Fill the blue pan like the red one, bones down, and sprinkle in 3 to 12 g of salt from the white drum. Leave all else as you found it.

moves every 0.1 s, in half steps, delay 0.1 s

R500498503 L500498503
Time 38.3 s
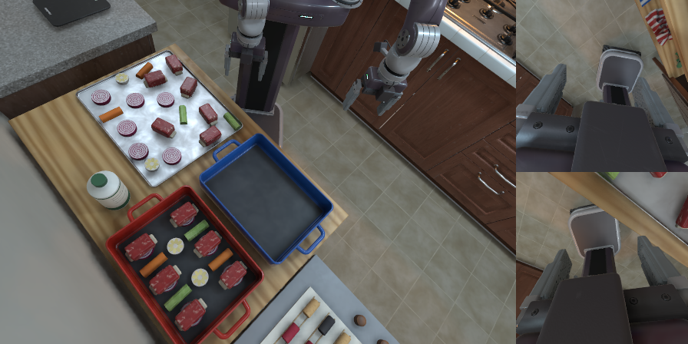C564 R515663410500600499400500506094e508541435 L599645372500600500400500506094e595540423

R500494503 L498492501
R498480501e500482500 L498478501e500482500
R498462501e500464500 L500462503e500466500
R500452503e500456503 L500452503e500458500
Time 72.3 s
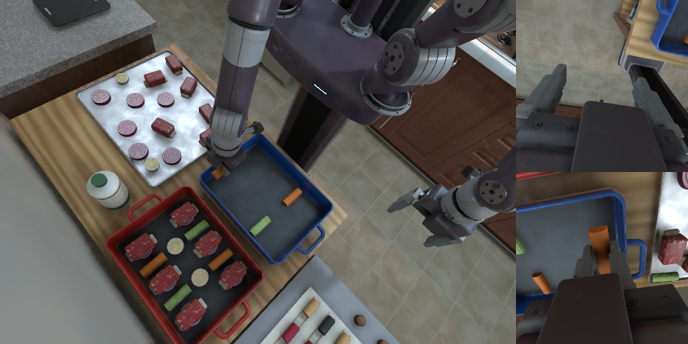C564 R505670326499600501430499572023e512553363 L610639287500600500431500573094e603521321

R549548432
R532566456497502500500
R517574479
R506560495
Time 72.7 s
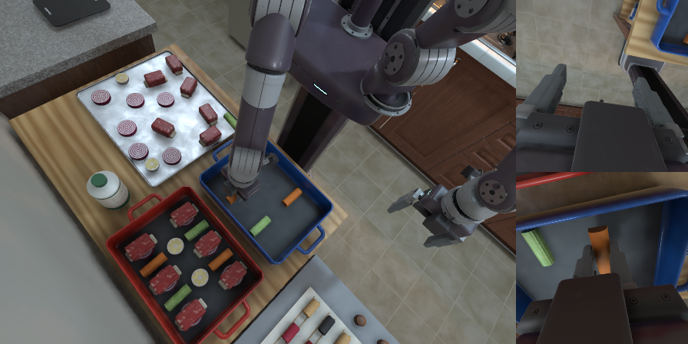C564 R514682314500600501432499573023e519567356 L610639286500600500431500573094e603521321

R501540502
R501522502
R501510502
R501502502
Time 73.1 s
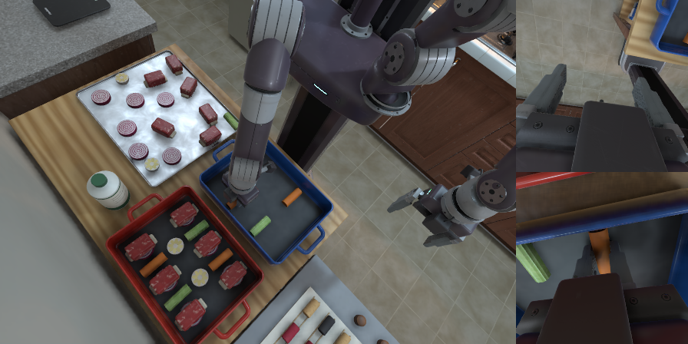C564 R515690313500600500432500573023e520576354 L610639287500600500431500573094e603521321

R500502503
hold
hold
R500498503
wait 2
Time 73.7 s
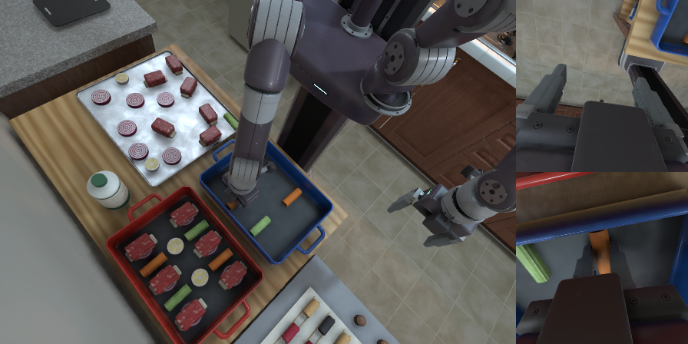C564 R515690313500600500432500573023e520576354 L610639287500600500431500573094e603521321

hold
R501498502500500500510
R501498502500500500508
hold
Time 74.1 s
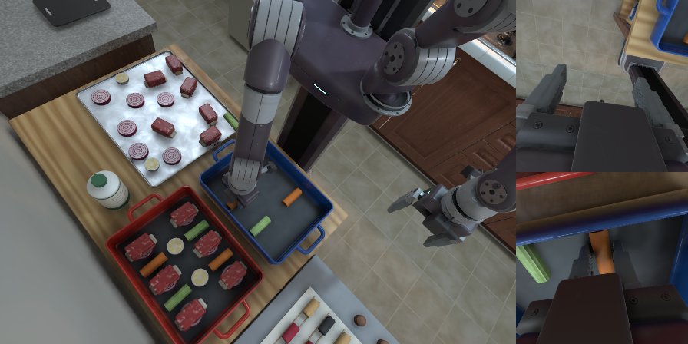C564 R515690313500600500432500573033e520577354 L610639287500600500431500573094e603521321

hold
R500494503
R498482504
R499462506
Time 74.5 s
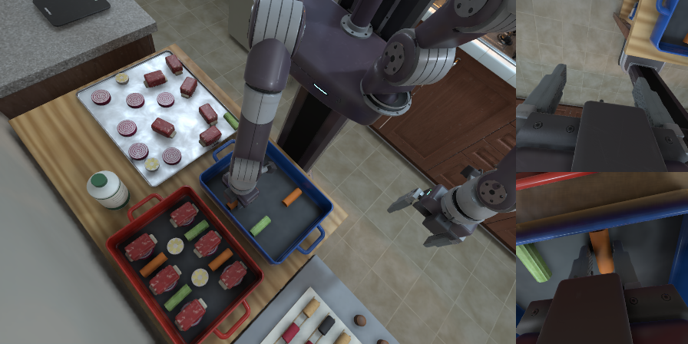C564 R515689313500600500432500573031e520576354 L610639287500600500431500573094e603521321

R500436510
R498424524500496500500
R494432545500486500500
R490450560502476499500
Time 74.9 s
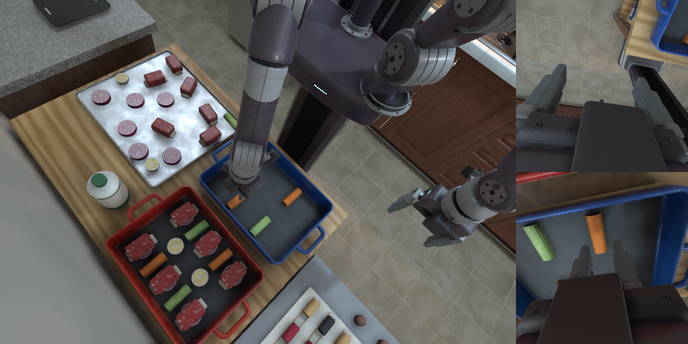C564 R514676317500600499430500571031e520564357 L610639287500600500431500573094e603521321

R490468560502468499500
R492484559501464502503
R492492556501462502500
R491494554502462499500
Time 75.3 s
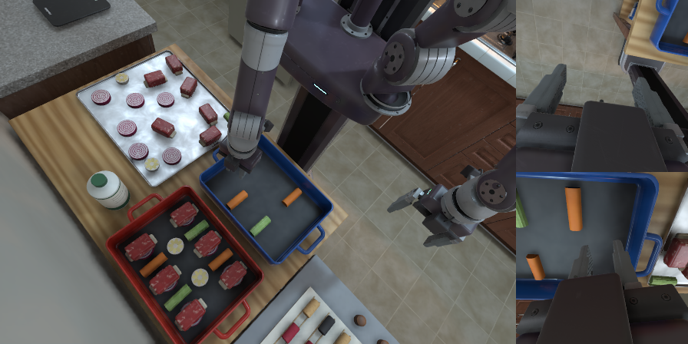C564 R512670329499600499415500552034e518553363 L610639287500600500431500573094e603521321

R492496556502462499500
R494498558502462499500
R492498556500462500500
R492498556500464500500
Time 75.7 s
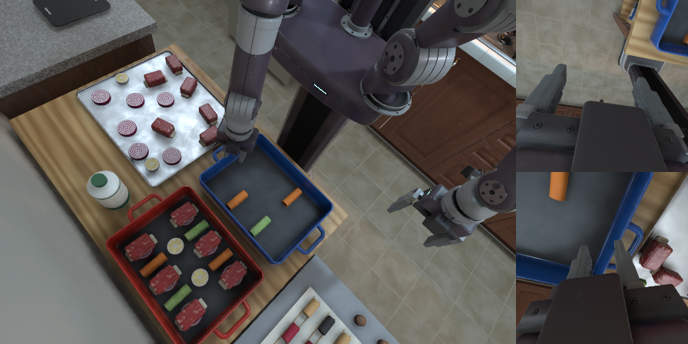C564 R510670341500600500403500525034e516549367 L610639287500600500431500573094e603521321

R494498555501464502500
R494500555501462502500
R492500556502462499500
R491498554502464499500
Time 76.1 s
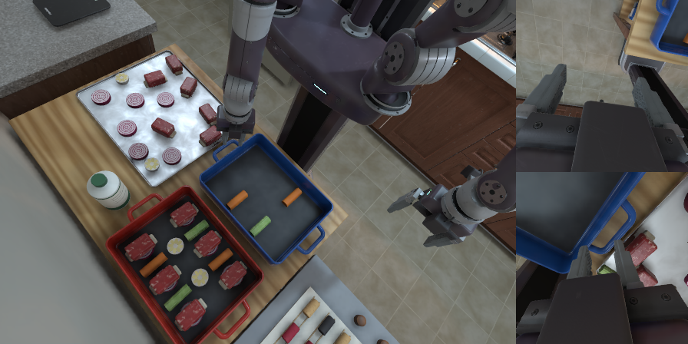C564 R508670353500600500400500496034e513546370 L610639287500600500431500573094e603521321

R492498556500464500500
R494498555500462500500
R493500553500462500500e477494503 Le498500501
R492502552500464500500e472498503
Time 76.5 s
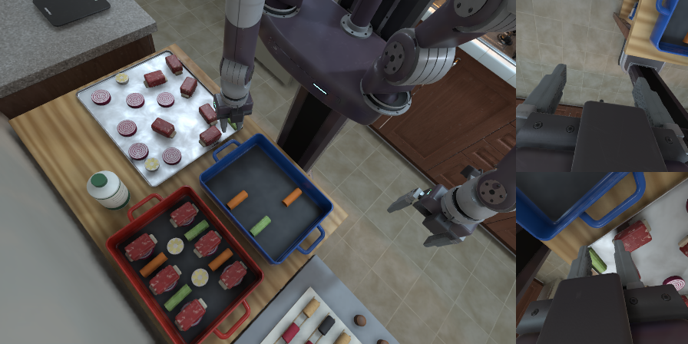C564 R506670364500600500405500468034e510544374 L610639287500600500431500573094e603521321

R490508553500464500500e475506507
R491516554500464500500e472516506
R492528556500468500500e470530503
R495536549501474502500e469542499
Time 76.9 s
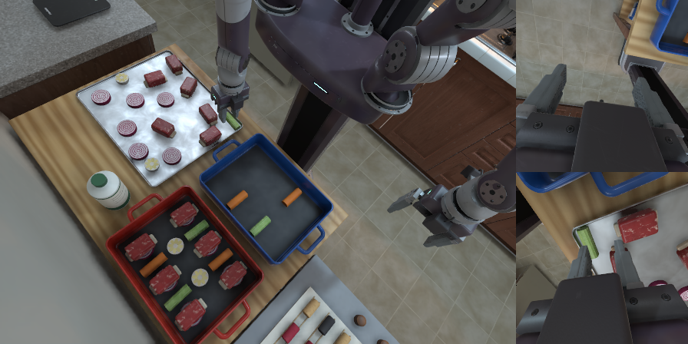C564 R503673376500600499418500443034e503546375 L610639287500600500431500573094e603521321

R496534531501486502500e478540491
R498526514
R501514504500500500500
hold
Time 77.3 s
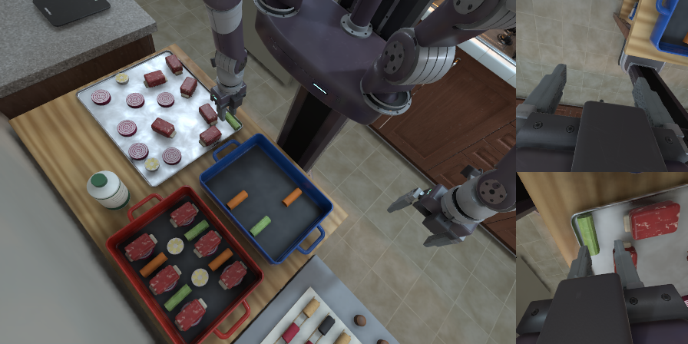C564 R502680381500600500423500436034e498554374 L610639287500600500431500573094e603522321

hold
hold
R510506510
R520514513
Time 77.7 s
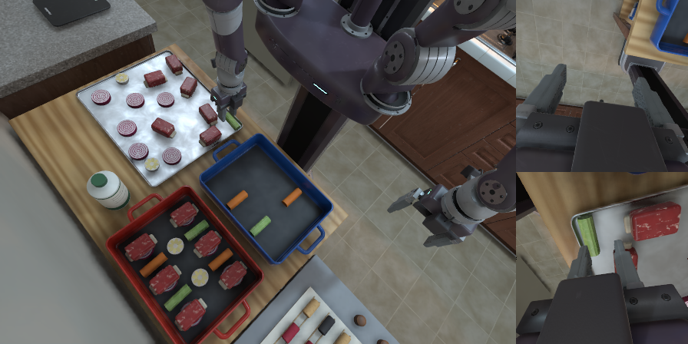C564 R503680381500600500423500436034e498554373 L610639287500600500431500573094e603522321

R521526514
R516534511500498500500
R510532507
R501522502
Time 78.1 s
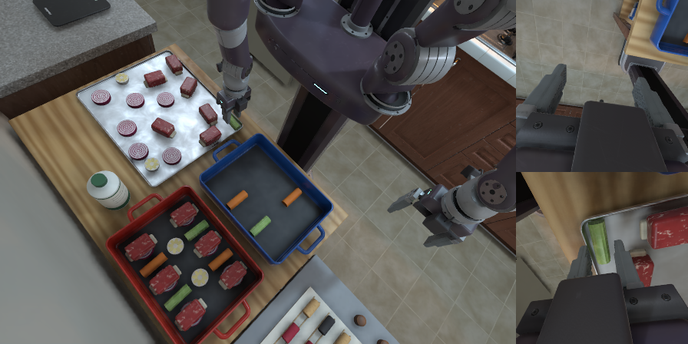C564 R507687383500600501424500436034e499561370 L610639287500600500431500573094e603522321

R487510492
R476504485
R483506488
R495510496
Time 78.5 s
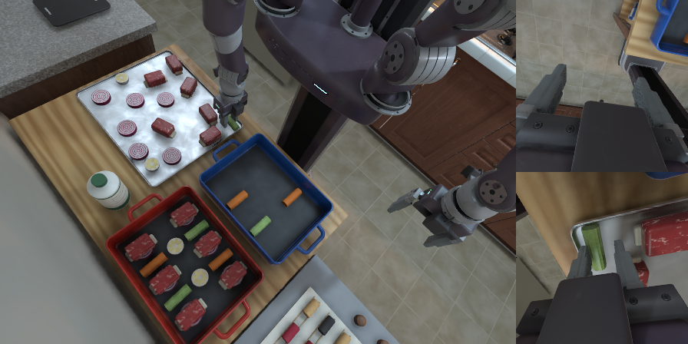C564 R504689381500600500424500435034e498564370 L610639287500600500431500573094e603522321

R498510501498500501484
hold
hold
R497510500
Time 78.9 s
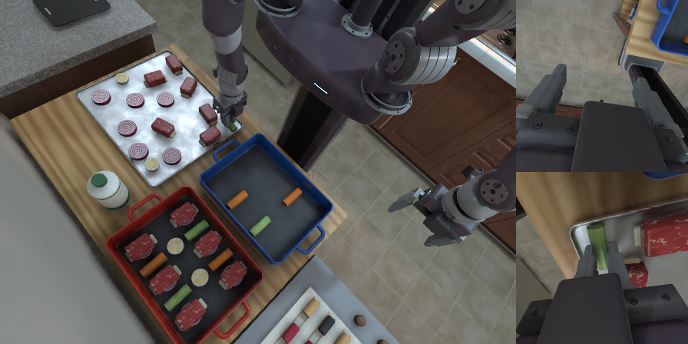C564 R504689381500600501424500436019e497564370 L610639287500600500431500573094e603522321

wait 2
R498502501
R500496503498500501514
R504496505
R505498506
R504500505
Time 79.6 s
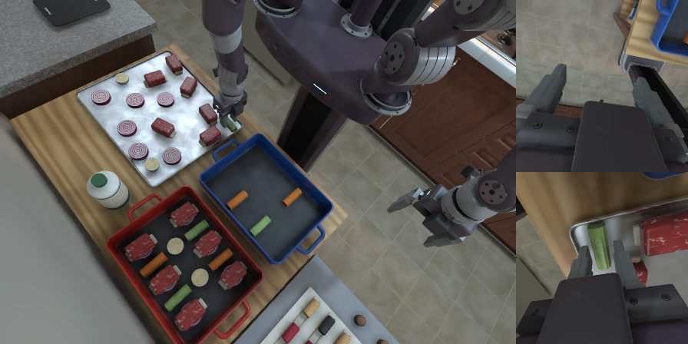C564 R504689381500600500424500436033e498564370 L610639287500600500431500573094e603522321

R502504503
R500508503
R500510503
R500506503
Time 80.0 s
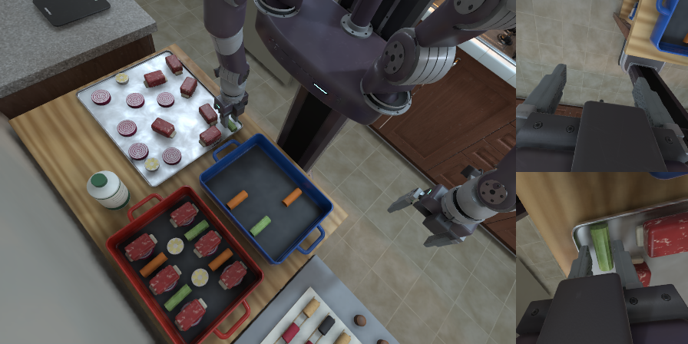C564 R505690382499600500424500435033e498565369 L610639287500600500431500573094e603522321

hold
R500500503499500498485
hold
hold
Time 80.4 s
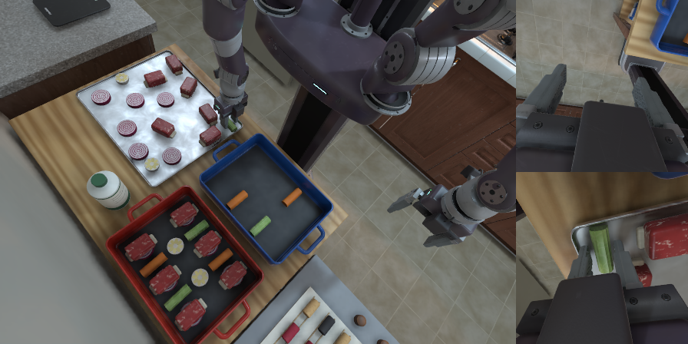C564 R505691382500600500424500435031e497566369 L610639287500600500431500573094e603522321

hold
hold
hold
R501484502
R501466502
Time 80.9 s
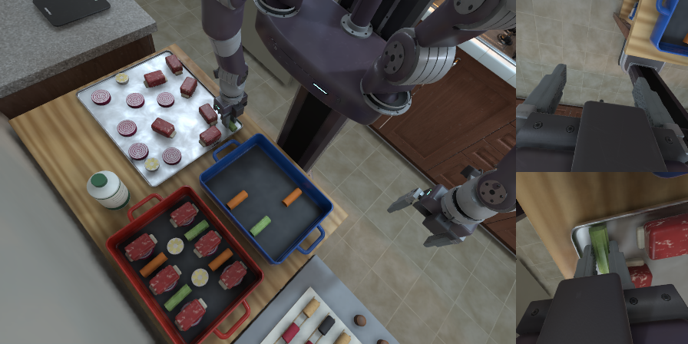C564 R505691382500600500424500435021e497566370 L610639287500600500431500573094e603522321

R502442499
R507424492500502500500
R518430481501512502500
R526444468500522500500
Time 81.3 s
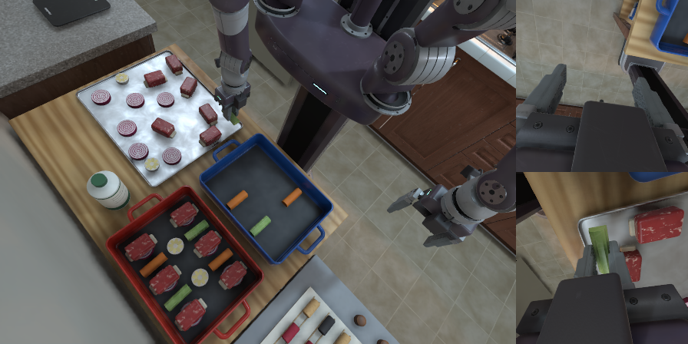C564 R506677380500600500422499437021e501553373 L610639287500600500431500573094e603522321

R526464465502530499500
R525480466502536499500
R525490466499538498500
R523494467499536498500
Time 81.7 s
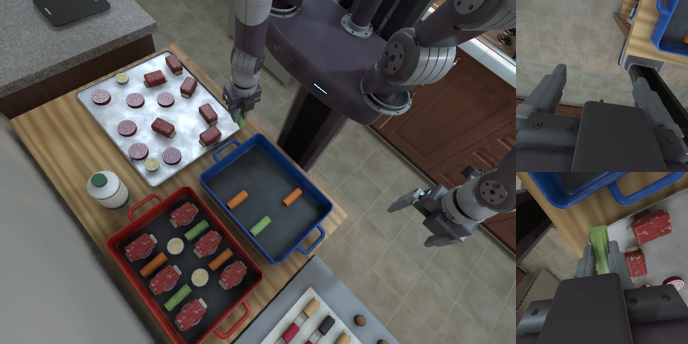C564 R512670372499600500409500458021e511544373 L610639287500600500431500573094e603522321

R524496469500536500500
R524498469500538500500
R525498466498538501500
R525498466500536500500e529504498 Le502500499
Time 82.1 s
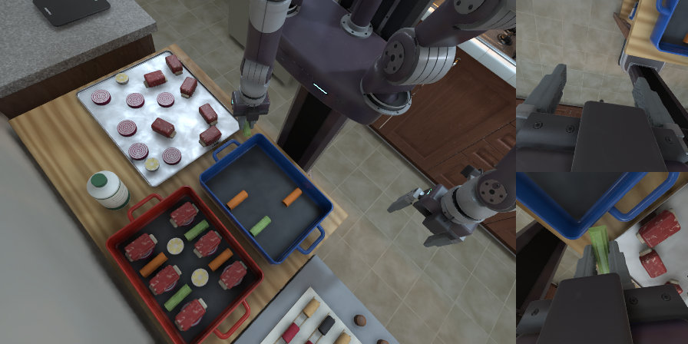C564 R518670365500600500401500485021e518543370 L610639287500600500431500573094e603521321

R525500466500536500500e527506499
R523498467498536501500e526504498
R525498466498538501500e526504498 Le502500499
R525498466500538500500
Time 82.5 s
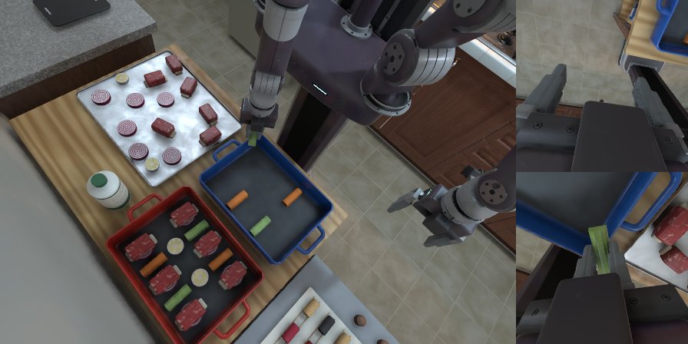C564 R524670357500600500401500513021e524544369 L610639287500600500431500573094e603522321

R526498468500538500500
R526500468498538501500
R525504466498536501500
R524506469500536500500
